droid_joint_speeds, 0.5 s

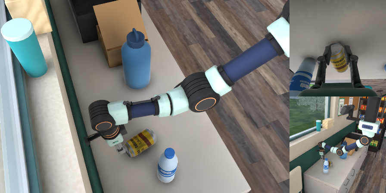R joints 5 43 53 -1 -105 -7, 534 -56 73, -16 0 -99, 2 -100 0, 35. Torso joints 164. Camera 597 378 992, -20 -54 -82, -94 35 0

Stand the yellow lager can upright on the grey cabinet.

[-0.01, -0.42, 0.87, 0.02, -0.19, -0.46, 0.00, 0.000]
